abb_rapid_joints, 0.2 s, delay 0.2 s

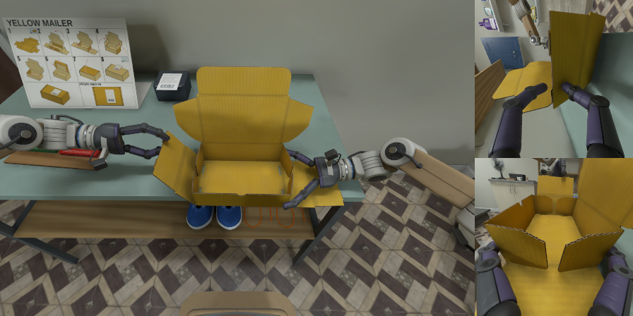R joints 51 33 -59 55 -60 47 101, 440 -119 32, 2 98 -21, 100 -2 2, 126, tips 0 -90 136, 0 90 137. L joints 67 50 -79 73 -31 56 45, 473 184 129, 9 -97 -21, -1 21 -98, 23, tips 0 21 146, 0 -18 146. Torso joints 451. Base. Head 0 50. Camera 103 1 515, 64 0 -77, 0 -100 0
T_ROB_R: MoveAbsJ [50.9,32.6,-58.7,54.7,-59.7,46.9,100.6], vmax, fine, tool0;
T_ROB_R: g_MoveTo 126.1;
T_ROB_R: Set_thumb [0.0,-90.1,136.3];
T_ROB_R: Set_index [0.0,89.6,137.0];
T_ROB_L: MoveAbsJ [66.6,50.4,-79.0,72.8,-31.0,55.5,44.8], vmax, fine, tool0;
T_ROB_L: g_MoveTo 22.5;
T_ROB_L: Set_thumb [0.0,20.8,146.1];
T_ROB_L: Set_index [0.0,-18.3,146.0];
Set_torso [450.9];
Set_base [0.0,0.0,0.0];
Set_head [-0.1,50.0];

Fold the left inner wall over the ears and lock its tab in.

T_ROB_R: MoveAbsJ [51.0,32.4,-59.0,54.3,-59.6,47.1,100.4], vmax, fine, tool0;
T_ROB_R: Set_thumb [0.0,-87.6,138.0];
T_ROB_R: Set_index [0.0,86.6,139.4];
T_ROB_L: MoveAbsJ [61.5,43.1,-77.2,70.7,-22.0,57.3,48.5], vmax, fine, tool0;
T_ROB_L: g_MoveTo 31.5;
T_ROB_L: Set_thumb [0.0,25.5,146.5];
T_ROB_L: Set_index [0.0,-22.7,146.5];
Set_torso [452.0];
Set_base [0.0,-0.1,0.0];
